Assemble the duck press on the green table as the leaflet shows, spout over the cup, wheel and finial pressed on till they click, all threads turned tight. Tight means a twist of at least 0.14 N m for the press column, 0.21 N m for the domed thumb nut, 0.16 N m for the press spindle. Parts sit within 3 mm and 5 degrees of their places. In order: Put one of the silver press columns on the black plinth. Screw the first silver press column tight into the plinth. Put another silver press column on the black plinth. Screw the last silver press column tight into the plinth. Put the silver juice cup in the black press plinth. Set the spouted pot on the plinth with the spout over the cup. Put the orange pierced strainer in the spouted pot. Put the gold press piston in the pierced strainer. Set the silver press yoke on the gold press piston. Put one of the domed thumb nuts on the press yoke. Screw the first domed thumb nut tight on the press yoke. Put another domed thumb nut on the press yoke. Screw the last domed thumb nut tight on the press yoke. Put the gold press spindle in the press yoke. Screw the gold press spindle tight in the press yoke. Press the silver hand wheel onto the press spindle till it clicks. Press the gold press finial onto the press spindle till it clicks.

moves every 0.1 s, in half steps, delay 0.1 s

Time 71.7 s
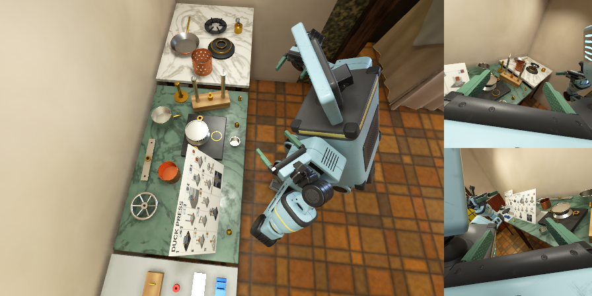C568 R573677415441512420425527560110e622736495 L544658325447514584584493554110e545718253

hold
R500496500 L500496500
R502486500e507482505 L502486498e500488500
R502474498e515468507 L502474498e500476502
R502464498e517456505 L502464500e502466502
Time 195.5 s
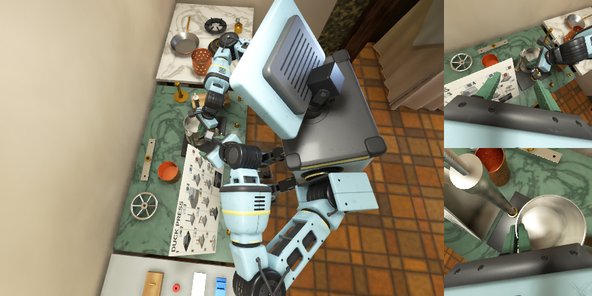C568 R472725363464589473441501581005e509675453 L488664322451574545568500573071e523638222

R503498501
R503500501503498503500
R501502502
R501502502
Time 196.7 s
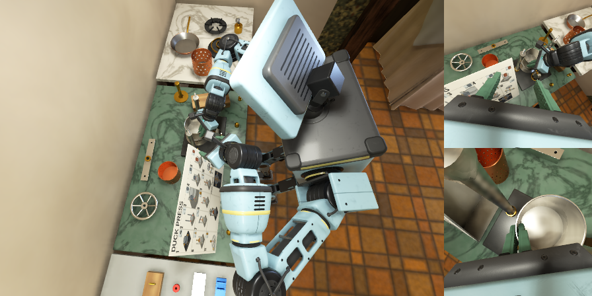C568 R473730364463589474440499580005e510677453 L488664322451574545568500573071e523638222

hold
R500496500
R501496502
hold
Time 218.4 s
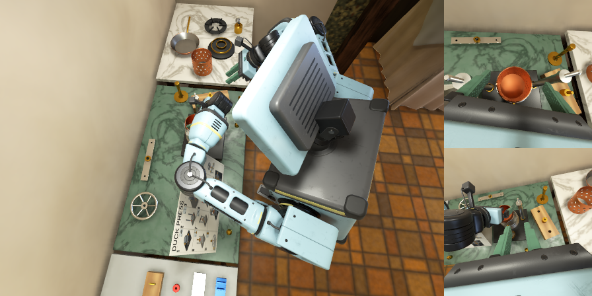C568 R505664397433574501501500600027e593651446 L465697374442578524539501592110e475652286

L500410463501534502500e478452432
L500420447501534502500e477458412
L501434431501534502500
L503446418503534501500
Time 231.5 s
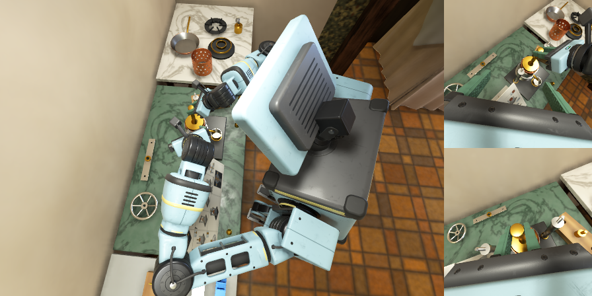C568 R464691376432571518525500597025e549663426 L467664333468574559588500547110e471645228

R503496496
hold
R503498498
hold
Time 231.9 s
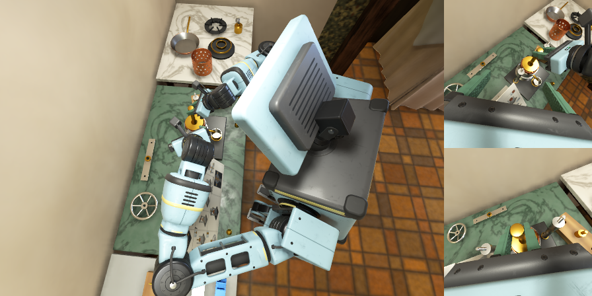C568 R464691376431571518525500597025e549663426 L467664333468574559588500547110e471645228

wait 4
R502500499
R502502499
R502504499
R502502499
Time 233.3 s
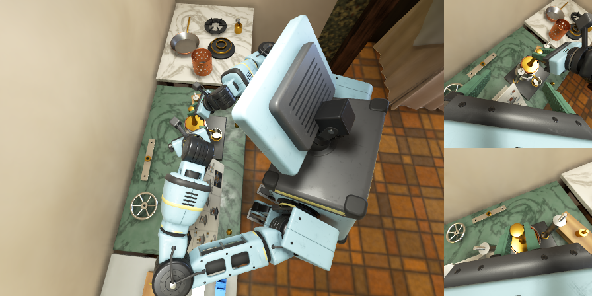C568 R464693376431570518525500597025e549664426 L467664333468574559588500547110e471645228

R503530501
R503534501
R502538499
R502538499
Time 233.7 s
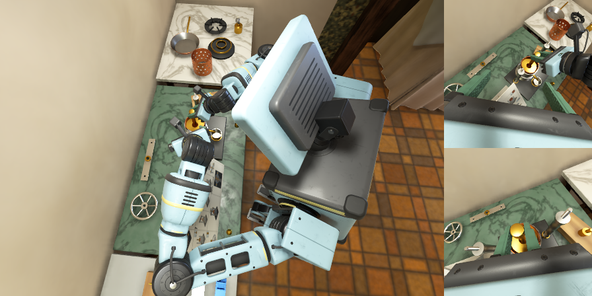C568 R464700376431570518525500597025e550669426 L467664333468574559588500547110e471645228

R502538499
R502534499e502512499
R502522499
R502510499
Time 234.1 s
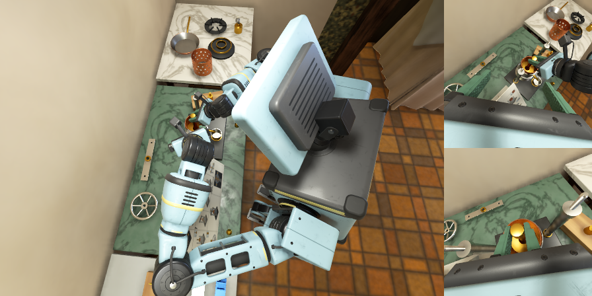C568 R464708376431570518525500597025e550672426 L467664333468574559588500547110e471645228

R503504501
R500502500
R500500500
hold
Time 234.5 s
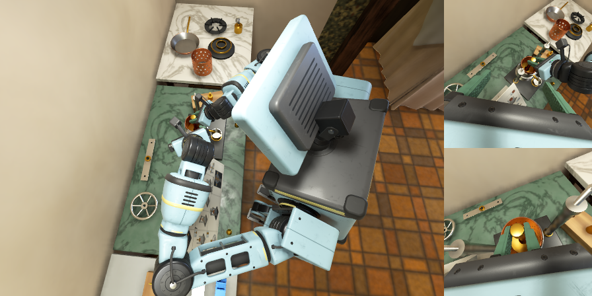C568 R464710376431571518525500597025e551673426 L467664333468574559588500547110e471645228

hold
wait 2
R502498499500500500515
hold
R502502499
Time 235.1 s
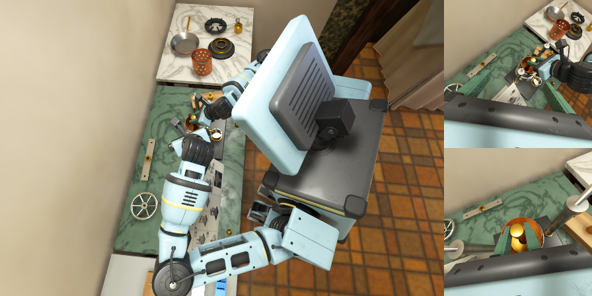C568 R464710376431570518525500597034e551673426 L467664333468574559588500547110e471645228

hold
R500502500
R502490499
R504474500
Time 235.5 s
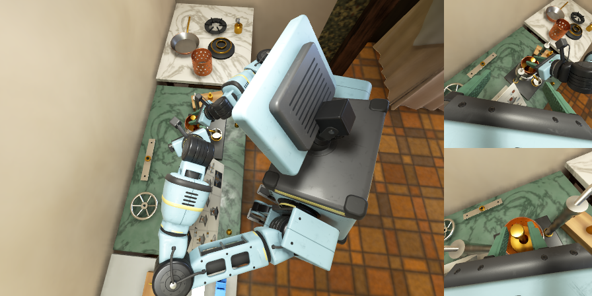C568 R464710376431571518525500597040e551673426 L467664333468574559588500547110e471645228

R509454504
R517442511
R532440537499498498500
R547450563500498496503e559466549
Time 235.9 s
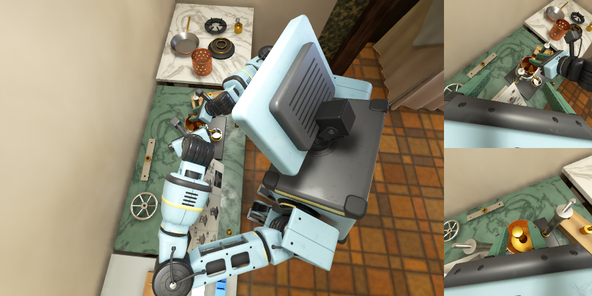C568 R466701377431570518525500597040e551669427 L467664333468574559588500547110e471645228

R554456577e573466553
R557458578498500497504e581472551
R558460580497498495500e587478545
R556458581500498496506e591478541
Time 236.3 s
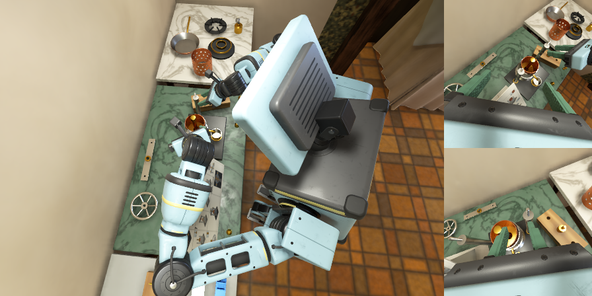C568 R479690394433573516524500597040e572661441 L467664333468574559588500547110e471645228

R556460581500498496500e588478531
R555460579500498496500e587480525
R555458579500500496500
R555460579500500496500
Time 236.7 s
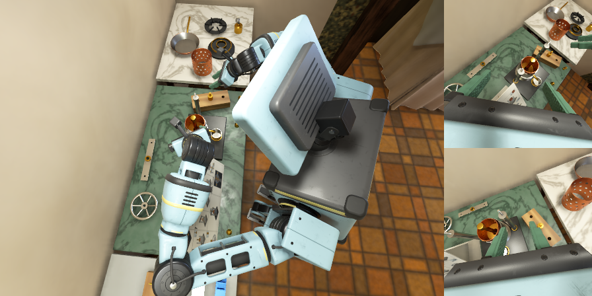C568 R490682410435574515522500597046e587658446 L467664333468574559588500547110e471645228

R555460579498498497500
R555460579498498497504
R555460579500498496500
R555460579500500496500
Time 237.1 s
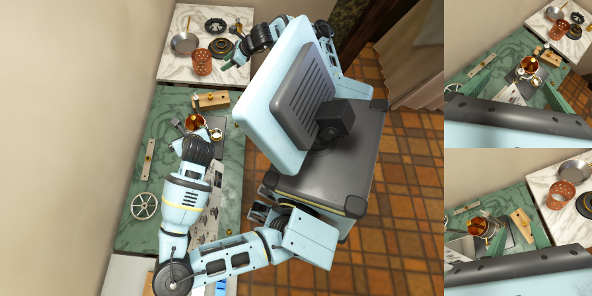C568 R505672429437577514521500598050e609655447 L467664333468574559588500547110e471645228

R551462572500500496500
R545466564
R532476546499498498500
R521486530499500498500
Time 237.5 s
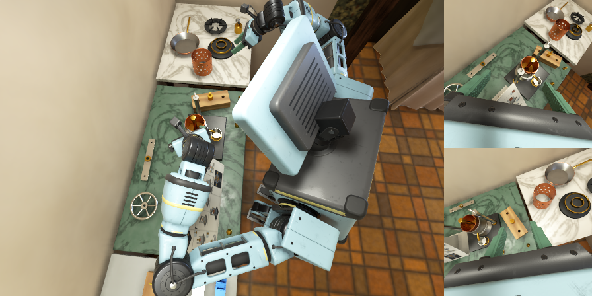C568 R514665443439578513521500598050e617654447 L467664333468574559588500547110e471645228

R508494514
hold
hold
hold
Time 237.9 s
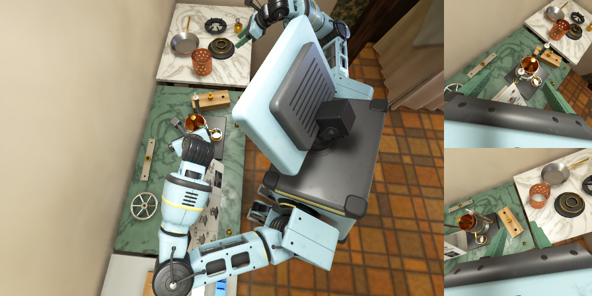C568 R517663447439579513521500598050e619654446 L467664333468574559588500547110e471645228

hold
hold
R502494499 L500492500e497508504
R502476499e497488499 L502476499501500502500e499510510
R502456499501500502500e496478497 L503456501e502500512
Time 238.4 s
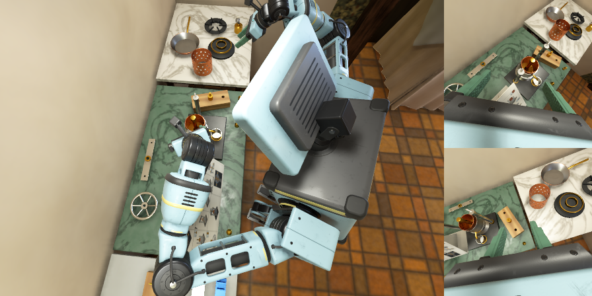C568 R517660446439578513521500598050e618653446 L467662333468574559588501547110e471646229

R503444501e497466495 L503442501502500503500e509484511
R504440500501500502500e494462494 L502440499e513478511
R502440499e492464493 L502442499e515474510
R500450500e489468492 L502452499e518476508
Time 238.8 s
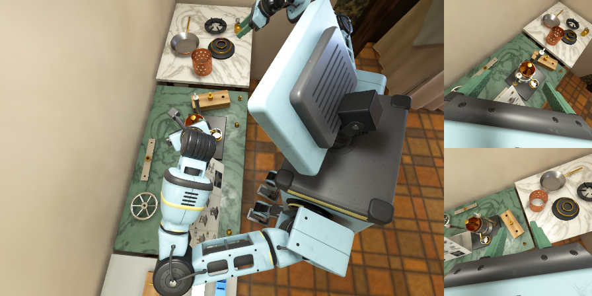C568 R518646446438577513521500598050e617645445 L468648332467573560588502547110e473641232

R498466501e491474489 L498466501e522482506
R497486502501500497500e497476486 L495484503499500498500e526486502
R494508501500500496500e492494490 L495506503498500497500e518504504
R494514501498500497500 L497514502498500497500e505514504
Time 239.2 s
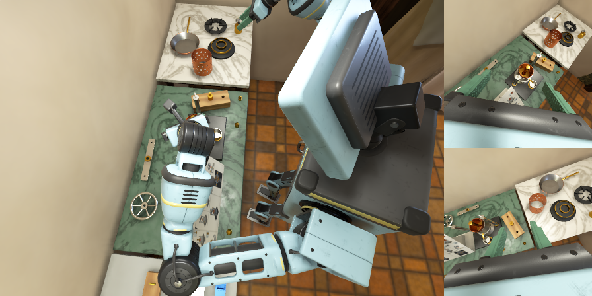C568 R518642446439578513520499598050e616640442 L467643333467573559588501547110e478638232

hold
hold
hold
hold
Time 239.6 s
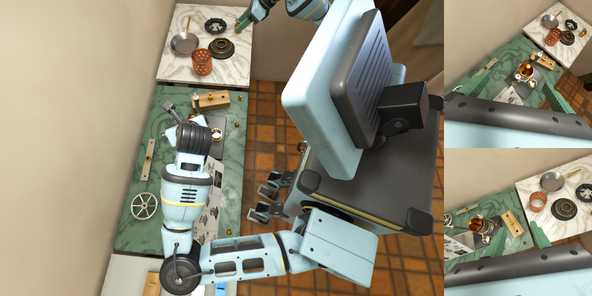C568 R517643447440579513520500598050e615641443 L467645333468574559588500547110e478640233

B500500503
B500499510
B499498517
B499498525
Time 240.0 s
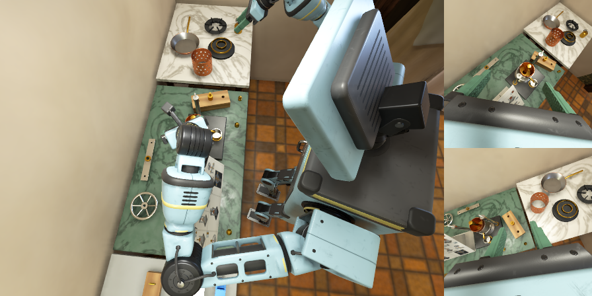C568 R513644445439579511518500598050e611641444 L466645330467574558587500550110e480640230

B498497532
B498496539
B498496545
B498496551
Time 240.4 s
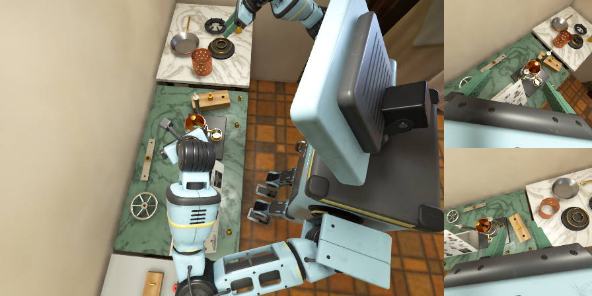C568 R499643436439579504506500600050e596641446 L465645316460574554581500559110e490640219

B498495557
B497494562
B497494566
B497493571
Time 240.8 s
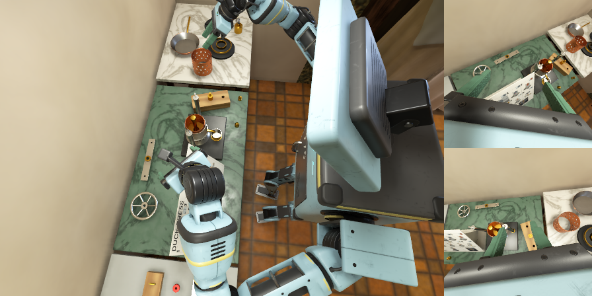C568 R480643421439579494490500600050e578641447 L466645297452574547570500571110e504640207

B497493575
R500500500 B497493578
B497493579
B497492581
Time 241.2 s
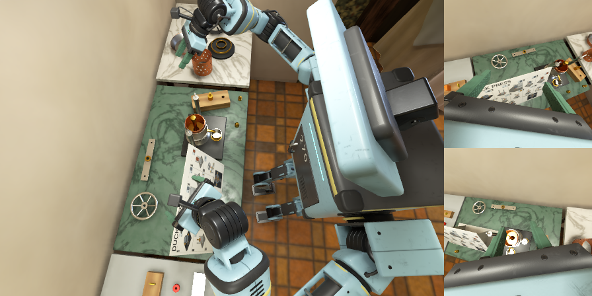C568 R455643391442579478465500594050e540641440 L474645268441574533549500587110e537640189

B497492583
B496492583
B496493583
B497493582
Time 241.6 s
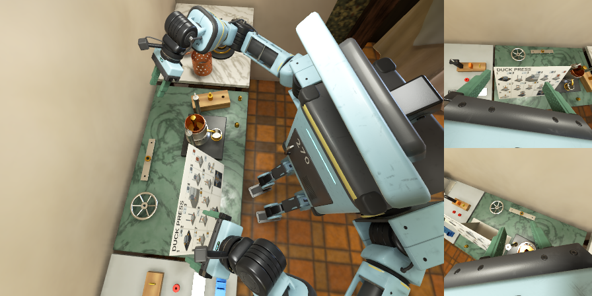C568 R441643361449579466445500583050e516641430 L486645245436574519529500596110e561640183

B497493579
B497493576
B497493574
B497493571
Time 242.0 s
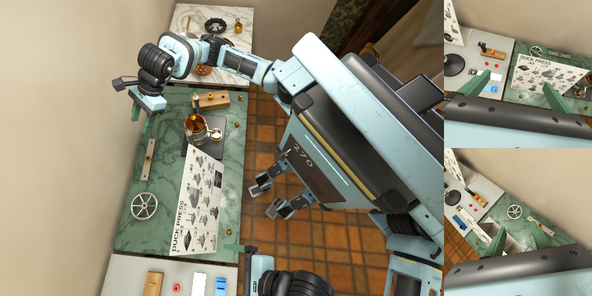C568 R433643322460579454425500566050e485641405 L508645222433574501502500600110e601640183

B497494566
B497494562
B498495556
B498495551
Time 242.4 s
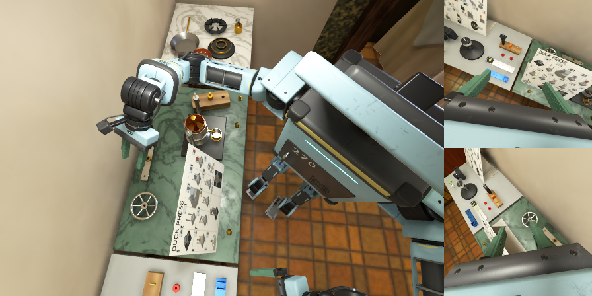C568 R434643296468579447414500552050e472641390 L525645211434574490485500599110e620640187

B498496544
B498497538
L500500500 B499497531
B499498524
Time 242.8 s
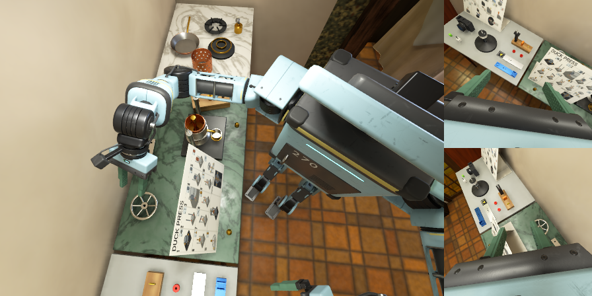C568 R438643276476579443408500539050e461641371 L540645204436574480471500596110e639640195

B499499516
B499499509
hold
hold
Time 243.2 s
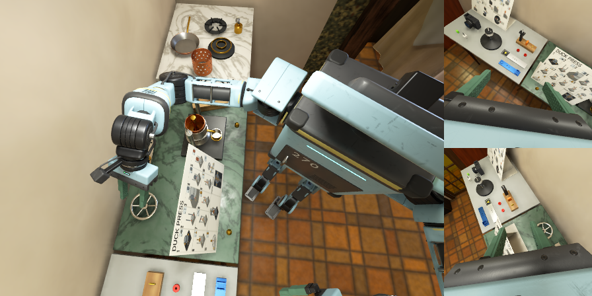C568 R439643271477579443407500536050e459641367 L543645202436574478468500595110e643640197

hold
hold
hold
hold
E499500
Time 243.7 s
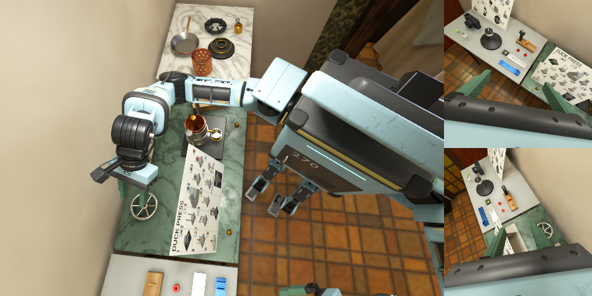C568 R439643271477579443407500536050e459641367 L543645202437574478468500595110e643640197

E485499
E458498
E424497
E394496
E373496
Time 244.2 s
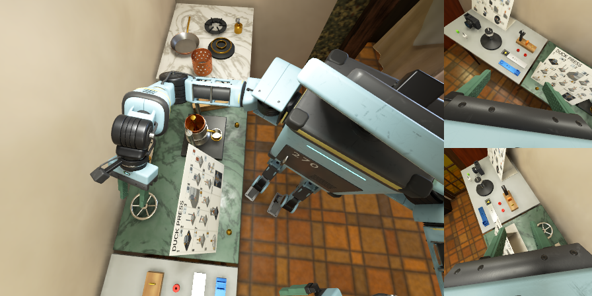C568 R439643271477579443407500536050e459641367 L543645202437574478468500595110e643640197

E366495
E374495
E397496
E431498
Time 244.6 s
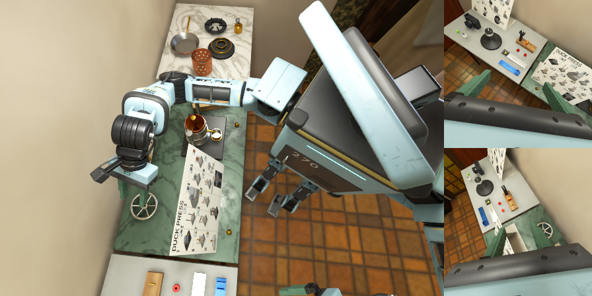C568 R439643271477579443407500536050e459641367 L543645202437574478468500595110e643640197

hold
hold
hold
hold
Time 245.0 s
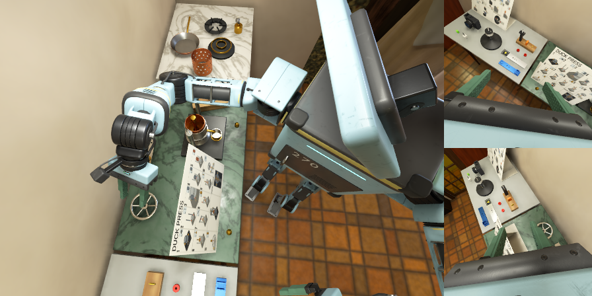C568 R439643271477579443407500536050e459641367 L543645202437574478468500595110e643640197

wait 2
R500502500 L502500500
R496510506 L510498500500498500500
R491520516502498500500 L522496499500496500500
R485538531502496500500 L544492500500492500500
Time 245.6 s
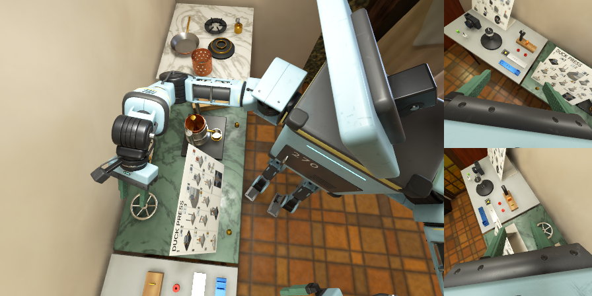C568 R438645272478579443407500536050e460642369 L544644202437574478467500594110e645640197

R478558543504494498500 L564488501500486500500
R474572551504494498500 L580484502500484500500
R471578557504492498500 L588482500500482500500
R469580559506492498500 L586484500502482498500
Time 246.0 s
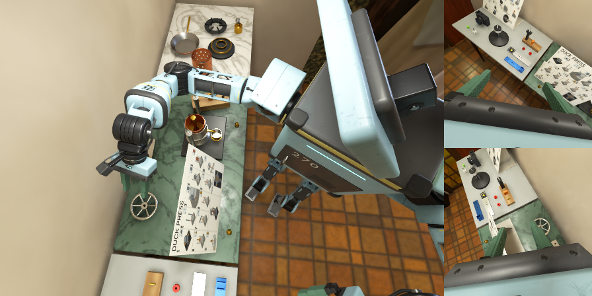C568 R433658282481581444405500532050e464641384 L559641202439574471458500591110e659638198

R469580559506492498500 L572486499502486498500
R469582557504492498500 L550490500500490500500
R467582558504494500500 L530494501500494500500
R467580558506494500500 L514498499
